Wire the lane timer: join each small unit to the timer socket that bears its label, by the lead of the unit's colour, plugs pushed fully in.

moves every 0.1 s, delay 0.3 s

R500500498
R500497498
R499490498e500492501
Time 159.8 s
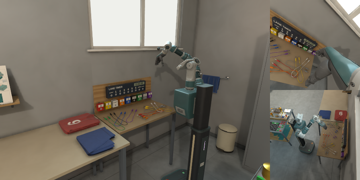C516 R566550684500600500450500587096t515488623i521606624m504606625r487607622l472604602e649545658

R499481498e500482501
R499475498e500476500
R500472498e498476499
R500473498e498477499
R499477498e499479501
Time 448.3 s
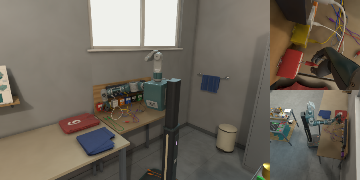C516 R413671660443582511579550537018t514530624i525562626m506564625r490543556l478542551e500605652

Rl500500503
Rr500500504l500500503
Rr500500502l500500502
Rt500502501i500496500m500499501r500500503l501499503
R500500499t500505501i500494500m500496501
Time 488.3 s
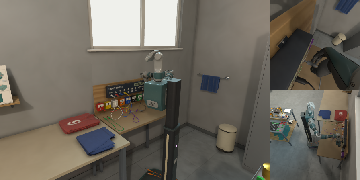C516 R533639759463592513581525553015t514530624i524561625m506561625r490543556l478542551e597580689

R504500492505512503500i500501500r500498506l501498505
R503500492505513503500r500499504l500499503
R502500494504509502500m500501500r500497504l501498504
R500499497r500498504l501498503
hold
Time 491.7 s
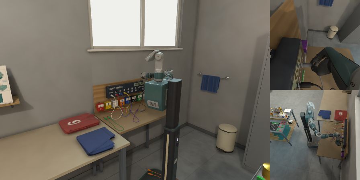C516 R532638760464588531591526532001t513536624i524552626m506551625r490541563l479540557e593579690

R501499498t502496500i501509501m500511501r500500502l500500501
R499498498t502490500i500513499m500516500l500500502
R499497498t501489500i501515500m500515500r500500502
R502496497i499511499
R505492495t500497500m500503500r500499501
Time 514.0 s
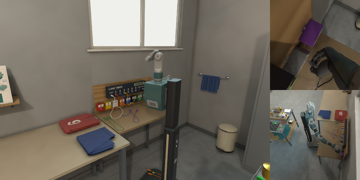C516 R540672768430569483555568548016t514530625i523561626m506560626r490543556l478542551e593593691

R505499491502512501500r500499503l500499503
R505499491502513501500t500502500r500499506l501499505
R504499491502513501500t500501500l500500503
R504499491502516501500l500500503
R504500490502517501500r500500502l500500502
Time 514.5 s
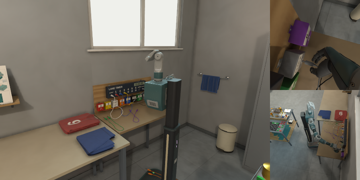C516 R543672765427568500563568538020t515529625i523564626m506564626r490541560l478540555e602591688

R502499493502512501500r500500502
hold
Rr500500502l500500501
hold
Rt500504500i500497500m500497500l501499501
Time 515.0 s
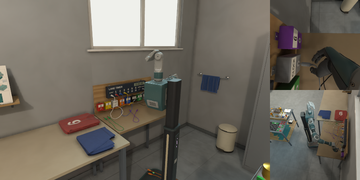C516 R544672763427566518569568526020t515529625i523564626m506564626r490541565l478540558e607590686

R501499499t500506500i500495500m500495500
R501499500t500506500i500494500m500494500
Rt500506500i500494500m500494500
Rt500501500i500494500m500494500
Ri500494500m500494500
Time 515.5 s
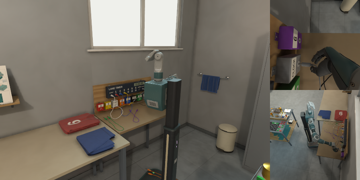C516 R544672763427566518569568526011t515534625i524560626m506559626r490541566l479539559e607590686

Rt501499499i500494499m500494499
R500499499t501511497i499497498m500497498r500500499
R499499500t503523492i498492496m499493495r500500497l500500498
R498499501t503528489i498491495m499491494
R497499501t504525490i498490496r500500497l501500497
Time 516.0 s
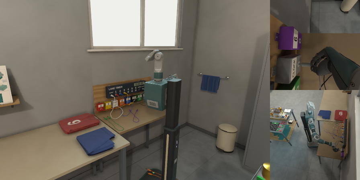C516 R544672764427566518569568526002t514534624i523552625m506551625r490541566l479539559e607590686

R496499503t505527488i497489495m500489494r500500497
R493498505t504525490i497490496m500490495l501501497
R491498506t504519493i498493497m499493496r500500497
R490498507t503515495i499494498m498495498
R488498509t503509497i500497499m499497499r499501498l499501499
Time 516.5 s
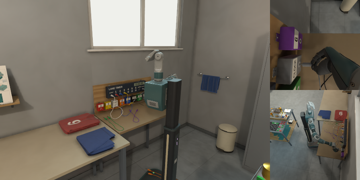C516 R544672764428567517569568525000t513539624i523552625m507552624r490541562l479539556e605590687

R487498511t503507498m500498499r499501500l499500501
R486498512i500498499r500500502
R485498512
R485498512
hold
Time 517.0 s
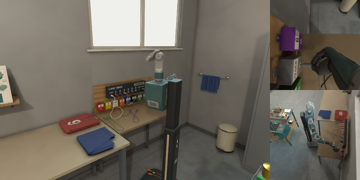C516 R544672765428568517570567524000t511538624i523552624m506551624r490541560l478540555e602591688

Rr500500501l501500501
hold
Rt505509498
Rt506510497i499494498
Rt507510497
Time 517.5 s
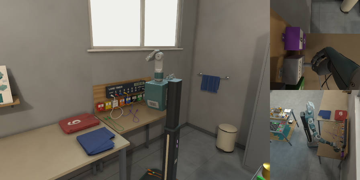C516 R540672768428567517569568525001t510538624i524555625m506552624r490541562l479540556e600591689

Rt507511497i498492498m500496498r500500499
Rt507512497m500495498l500500499
Rt507513496i498491497
Rt508515496m500494498r500501499
R496498500t507514496
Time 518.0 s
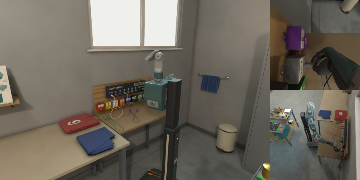C516 R540672768428567517569568525000t509539623i524556626m506553625r490541562l479540556e600591689

R499498499t507506498i499498498m500501499r500500501l500500501
R501499498t506493500i500507499m500511500r499500502l500500502
R501499498t506487501i500513500m500515500r499500503
R501499498t506485501i499512500m500514501l500500502
R501497498t506487501i499507500r500500502l500500502
R503496497t502494500
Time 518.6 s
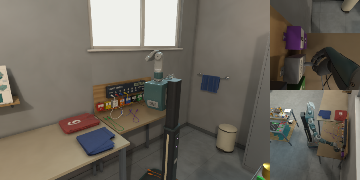C516 R540672768428567517569568526012t511534623i524562625m506561625r490541563l478540557e601591688

R506493496t499500500
R509491495t499502500r500499501l501499501
R512488495
R514486494r500499501
R516485488
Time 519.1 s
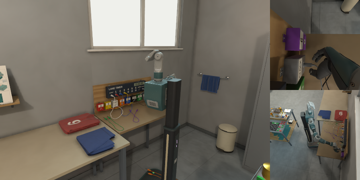C516 R543670767427567518569568526030t515524624i523569625m506569626r490541565l478540559e604590687

R518483480499500499500
R522479470500501496500
R523475462500502494500
R522473457500502492500
R518474456500503490500e527512476
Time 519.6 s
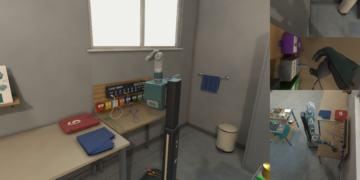C516 R552662760429568518570566525029t515525624i523569625m506569626r490540566l479539560e617591680

R514475454500504489500
R509476452499504489500
R505477450498504489500
R500478450498504489500
R493480450498505489500
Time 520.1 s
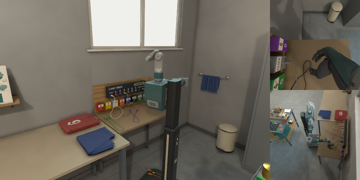C516 R562650737443579522582554520029t515525624i523569625m506569626r490540566l479539560e632596668

R486484450497505490500
R478487451496505490500
R471491454496505490500
R463496459496505490500
R457502465495505490500
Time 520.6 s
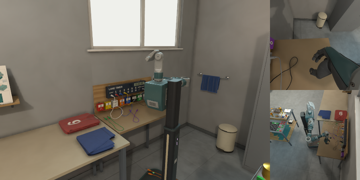C516 R558640712460589524592538511029t515525624i523569625m506569626r490540566l479539560e630594670

R452507471495506491500e438480536
R450511477495506491500e433481532
R449514483495506492500e429484525
R450519487494506492500e429489518
R451522491495506492500e432492512
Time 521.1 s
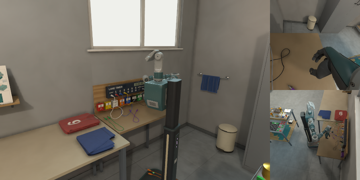C516 R537642696478595521597523499029t515525624i523569625m506569626r490540566l479539560e602584688

R453524495495506493500e433498506
R455528497495507493500e436505501
R460529499495507494500
R469527499495505495500
R479520499496504496500
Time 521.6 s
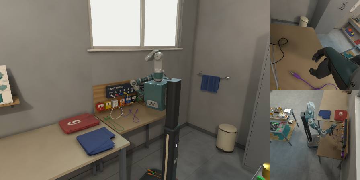C516 R511656692496599513599506484029t515525624i523569625m506569626r490540566l479539560e565582693

R490510499
hold
hold
hold
hold
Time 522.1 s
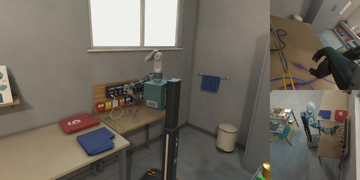C516 R503663692502600508598500479029t515525624i523569625m506569626r490540566l479539560e551587691

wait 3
R500500499
hold
hold
R501499499
hold
R501502501
R502511505
R504521510
R505527511
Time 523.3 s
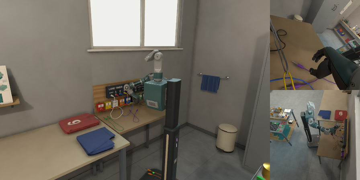C516 R503663692502600508598500480029t515525624i523569625m506569626r490540566l479539560e551587691

R504529510
R503530508
R502530506501501500500
R501527503
R501522500
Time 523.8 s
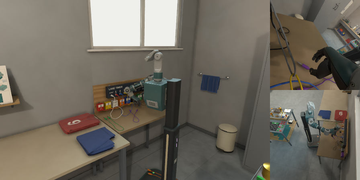C516 R505675698502600508598500480029t515525624i523569625m506569626r490540566l479539560e550594691

R501516499
R501510499
hold
hold
hold
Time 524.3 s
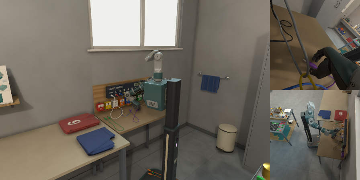C516 R506687699502600509598500479029t515525624i523569625m506569625r490540566l479539560e548599690

R500500499t499501500
R500498498m500500501
R499498493500502500500
R498499488500504500500
R498501489
R499502494
hold
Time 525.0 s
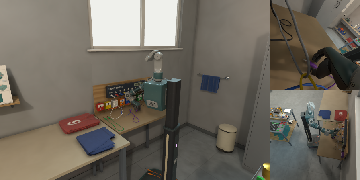C516 R505687698502600508597500477028t515526624i523569625m506568626r490540566l479539560e548600690

hold
hold
R500496499
R501491500
R503492507500497500500
R504496513500494501500
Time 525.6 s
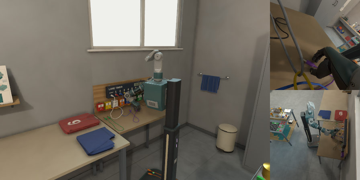C516 R505687696503600508597500476028t515526624i523569625m506568626r490540566l479539560e547600690

R503502510500495501500
R501506503501498500500
R500507499
R500505498
hold
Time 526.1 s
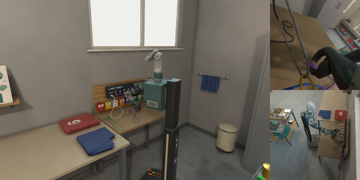C516 R506686700501600508598500481028t515526624i523569625m506568626r490540566l479539560e549599690

R500502499
Rm500501500
hold
hold
R500496499t501499500
R500491497500501500500
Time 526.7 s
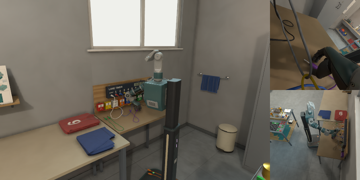C516 R506687700502600509598500481027t515526624i523569625m506568625r490540566l479539560e548600690

R497491489500505500500
R495496482500508500500
R496503485500506500500
R498506493
R500506499e496502499
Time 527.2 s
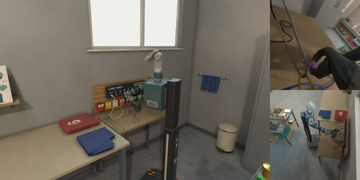C516 R505685697502600508597500475029t515525624i523569625m506569625r490540566l479539560e548599690

R500505500e497501499
R500502499e498500499
hold
Rt499500500
Rm500499501
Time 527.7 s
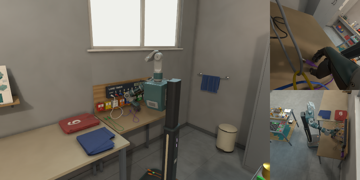C516 R504687695502600508596500473028t515525624i523569625m506569625r490540566l479539560e547600689

Rt500501500m500500501
Rt500507499i500497500m500498500r500500499l500500499
Rt501512497i500494499m500495498r500500497l500500497
R500500499t501518495i499491498m500492497l501500497
R501498500t501516495i499492498m500492498r500500497
R503497505500499500500t499491503i501503501m500502502r500500502l500500502
R505498510501497500500t500486504i501504501m500505503r500500502l500500502
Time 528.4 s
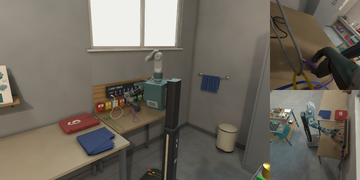C516 R504688696502600508596500474010t516538621i523563624m506563623r490540563l479539557e546600689

R504500508t500485503i501504501m500506502
R502502503t500494501i500502501m500502501r500500501l500500501
Rt500500499r500500501
Rt500502500i500499500
Rt500502500
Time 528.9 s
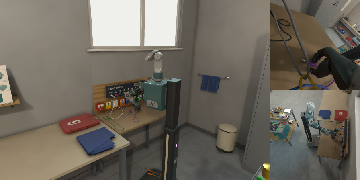C516 R506687699502600509597500476027t515525625i524567626m506566625r490540565l479539559e548599690

R500500499
hold
hold
Rm500501501
hold
hold
R500501498
R499502498
R499503498m500502501
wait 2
R499502498500500500500t500506500i500494500m500496501
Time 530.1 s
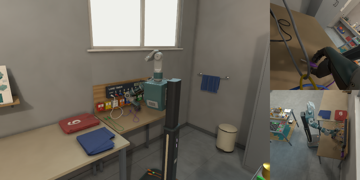C516 R506687699503600509597500476024t515527625i524566626m506566625r490540566l478539559e547599690

R499501498500500499500m500495500
Ri500494500
R500502498500500499500t500505500i500493500m500494500
Rt500505500i500494500m500495500
Rt499500500i499498499m500495500
Rt500508497i499496498m500498498
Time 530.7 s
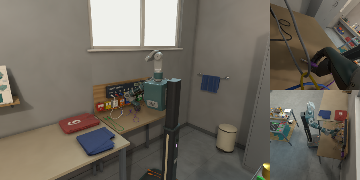C516 R505687699504600509597498476013t515533625i524560626m506562625r490540566l478539559e546600689

Rt501516494i498493497m499495497r500500497l501501498
Rt502523491i498490496m499493496
Rt502521492r500500497l501501497
Ri498489496m500492496r500500497
Rt502519493m500492497r500500497l500500498
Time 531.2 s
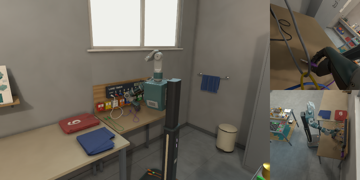C516 R505687699504600509597498476009t515534624i524558626m506560625r490540564l479540558e546600689

Rr500500497l500500498
R501497497
R502492496r500501497l500501498
R504484493t502516495i498490497m500493497l500501498
R508478490t502513496i498492497m500494497r500501497l500501498
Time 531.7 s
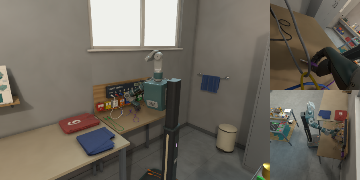C516 R505687699504600508597498476009t515535624i524558625m506559625r490540560l479540555e546599689

R514480486501498500500l500501498
R521485484503496500500r500501499
R533487483504493499500m500495498
R543485485505492499500
R550486490505491499500t503515495r499501499
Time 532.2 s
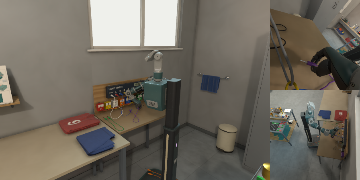C516 R511679694504599510598499479009t515534624i524558625m506559625r490541557l478542552e554594692

R551488496505491500500t503517494i498491497m499493497
R551490502505491500500t503515495i498492497m499494497r499501499l500500499
R551491506505491500500t502514496i498492498
R551492510506491499500e556496490
R550492512506491500500m500495498r500501500
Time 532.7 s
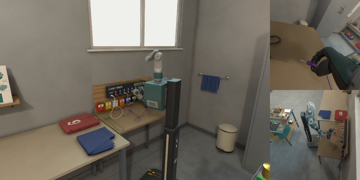C516 R536673691501598520600500495009t515535624i524558625m506560625r490542556l478542551e579589693

R549491513505491500500
R549490514505491500500t503516494i498491496m500494497
R549489514506493500500t503515495m500494498
R548486515506496500500t503517494m500493497
R547484515506499500500t503519493i498489496
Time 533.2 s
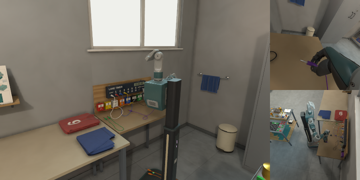C516 R561668698496596528599500511009t515534624i524558626m506560625r490543556l478542551e610590684

R547483515506501501500m500492496e547502456
R546481515506501501500e540496456
R546479515506501500500t503516494i498490496m500493497
R544477514506502500500t502514495i498491497m499494498
R543477514506502500500t502513496i498492497m499495498
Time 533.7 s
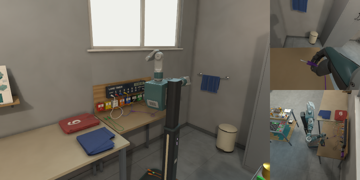C516 R586660707494593537599501514009t515535624i524558626m506559625r490543556l478542551e637592662

R542475514506502501500e521500459
R542474514506501501500e518500460
R542473513506501500500e514499464
R541473513506502500500e511497469
R540473514506502500500e508498474
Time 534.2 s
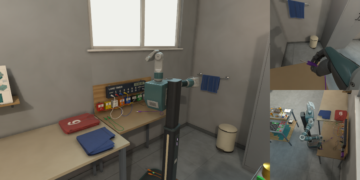C516 R609648716494588547599501512009t515534624i524558626m506559625r490543556l478542551e650591641

R540472514506501500500e506499476
R540471514505501500500e505499480
R539471514506502501500e504499484
R538471515506502501500e503500488
R538471516505501500500e502500493
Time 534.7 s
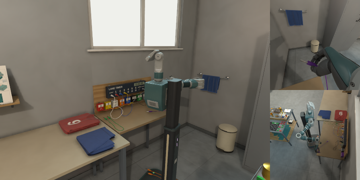C516 R631633724495583555600500509009t515534624i524558626m506559625r490543556l478542551e654590626

R537470518503498500500e501498497
R533470521500495501500t502515495
R519475526497492502500t502514496
R501483530496491503500t503516494i499491497m500494497
R478497527495490503500t503515495e493500530
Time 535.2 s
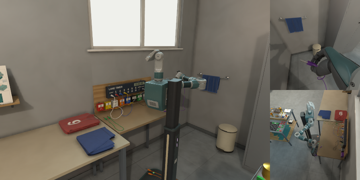C516 R651618733492580559599501511009t515534624i524558625m506559625r490543556l478542551e655588623

R461509520495490502500t503514496i499492498m500495498e493504527
R453517513495490502500t502513496i498492497
R452520510495490502500
R453521509494490502500
R453522509494490502500e490503526
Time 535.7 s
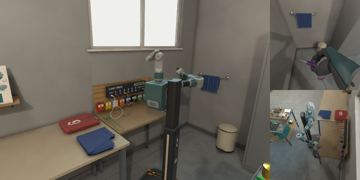C516 R640618745479584549596508528009t515535624i525558626m506559625r490543556l478542551e652587635

R454523509494491502500e489504526
R454523509494491502500e487503528
R455523510494491501500e486503528
R455524511494490501500
R456525512494490501500
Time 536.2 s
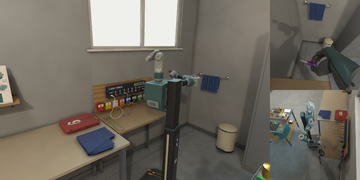C516 R615630749468588536589515543009t515535624i524558626m506560625r490543556l478542551e647588647

R457526512494491501500
R458528514494491501500
R460529516494491501500
R462531518494492500500t503515495i498491497
R465532519495494500500t503517494i498490497m500493497
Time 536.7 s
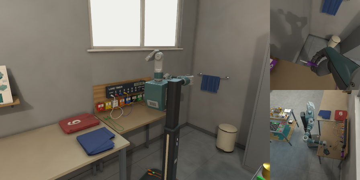C516 R592644755462590520581522555009t515535624i524558626m506560625r490543556l478542551e637588662

R467533520t503518493i497489496
R469533521500499501500t503519493m500492497
R471534522
R474534523502500501500m500492496
R479529519
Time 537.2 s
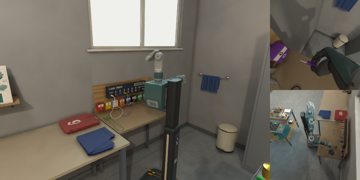C516 R574661766460591509575526561009t515535624i524558626m506559625r490543556l478542551e620591678

R485520513
R493509506501501500500
Rt503516494i499490496m499494497
Rt502513496i499491497m500495498
hold
